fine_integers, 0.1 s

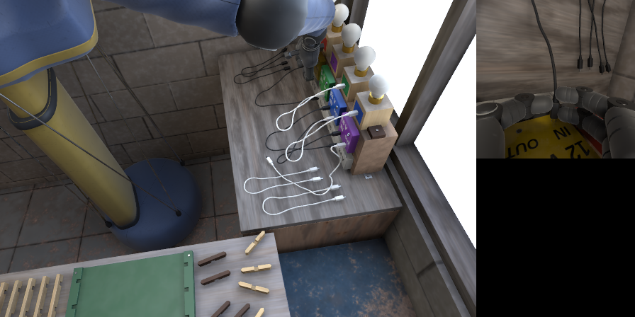R 821 -185 883, 17 44 -88, 20 86 47, 4, tips 0 -15 158, 15 9 160, -15 14 160. Camera 296 -1047 1683, 14 57 -81, 93 -36 -10
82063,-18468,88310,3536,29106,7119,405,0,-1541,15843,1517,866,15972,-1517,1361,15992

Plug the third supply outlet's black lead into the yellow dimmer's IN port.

82711,-18609,88367,3541,29092,7110,0,0,-237,15107,1517,-150,15435,-1517,237,15440
